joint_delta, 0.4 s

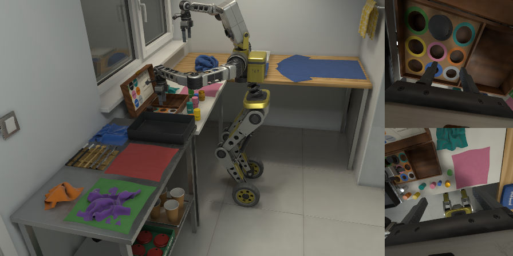R joints 153 -4 -130 55 -19 103 -137, 403 0 434, 0 0 -100, 0 -100 0, 110. L joints 90 55 -87 86 90 -92 31, 495 323 106, 0 0 -100, 1 -100 0, 54. Torso joints 351. Base. Camera -242 2148 959, 25 -84 -48, -96 -26 -5

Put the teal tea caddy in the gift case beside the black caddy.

R500500500502500499500500 L494569504695507500626500 B500500500
